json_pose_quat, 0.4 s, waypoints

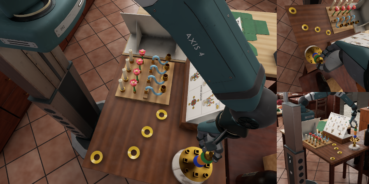R 640 -250 293, 29 -52 -80, -40 69 -60, 24, tips 15 28 124, 22 68 125, 4 67 125. Base. Camera 476 -380 799, -15 50 -86, 98 21 -5
{"arm": {"position": [0.640, -0.250, 0.293], "rotation": [0.079, -0.246, 0.917, -0.305], "gripper": 0.024, "thumb": [0.015, 0.028, 0.124], "index": [0.022, 0.068, 0.125], "middle": [0.004, 0.067, 0.125]}, "base": [0.000, 0.000, 0.000]}

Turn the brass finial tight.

{"arm": {"position": [0.642, -0.251, 0.293], "rotation": [-0.055, 0.166, 0.933, -0.313], "gripper": 0.009, "thumb": [0.017, 0.042, 0.120], "index": [0.020, 0.061, 0.123], "middle": [0.005, 0.059, 0.122]}}
